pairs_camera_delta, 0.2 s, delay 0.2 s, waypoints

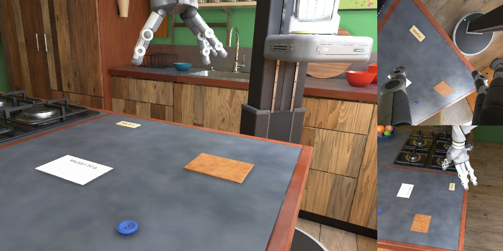R -39 -177 716, -3 96 29, 95 -7 30, 152, tips 0 -92 176, 30 124 157, 0 90 178, -30 124 157. Camera 248, 3 -96 -29

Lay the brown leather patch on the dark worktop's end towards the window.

position x=+42 y=+80 z=-64 rotation rx=+0.4 ry=-16.4 rz=-4.7 grip=-38 thumb thumb_x=+0 thumb_y=+20 thumb_z=+0 index index_x=+0 index_y=+0 index_z=+0 middle middle_x=+0 middle_y=-27 middle_z=+0 ring ring_x=+0 ring_y=+0 ring_z=+0
